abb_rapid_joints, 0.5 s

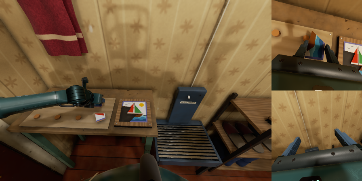R joints 15 63 53 139 -117 87 21, 360 -427 1265, 99 -12 -7, -12 -99 8, 110. L joints 72 63 -90 117 -142 61 70, 516 267 858, 63 2 -77, 3 -100 0, 54. Torso joints 353. Base. Head 6 40. Camera 114 8 1291, 76 8 -64, 10 -100 0
T_ROB_R: MoveAbsJ [14.7,62.6,53.3,138.8,-117.2,86.7,21.5], vmax, fine, tool0;
T_ROB_R: g_MoveTo 110.0;
T_ROB_L: MoveAbsJ [71.9,62.7,-89.9,116.8,-142.0,61.5,70.3], vmax, fine, tool0;
T_ROB_L: g_MoveTo 53.7;
Set_torso [353.0];
Set_base [0.0,0.0,0.0];
Set_head [5.7,40.0];

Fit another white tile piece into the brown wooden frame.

T_ROB_R: MoveAbsJ [14.7,62.5,53.3,138.9,-117.2,86.7,21.4], vmax, fine, tool0;
T_ROB_L: MoveAbsJ [74.7,63.4,-93.6,116.0,-122.6,41.6,30.2], vmax, fine, tool0;
T_ROB_L: g_MoveTo 47.7;
Set_base [-0.1,0.0,0.0];
Set_head [5.6,40.0];
